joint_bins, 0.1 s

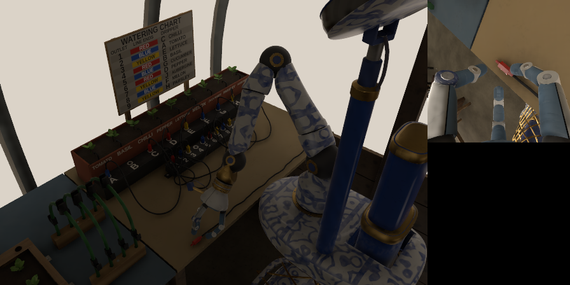R joints 14 40 61 143 21 -10 103, 273 336 48, 2 62 -79, -2 -79 -62, 43, tips 0 -29 146, 26 15 147, -25 14 147. Torso joints 489. Base. Camera -322 887 1037, 55 -57 -62, -73 -68 -1

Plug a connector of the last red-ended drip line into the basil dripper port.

123 132 124 126 128 125 127 59 128 128 128 128 128 128 128 128 128 128 128 128 128
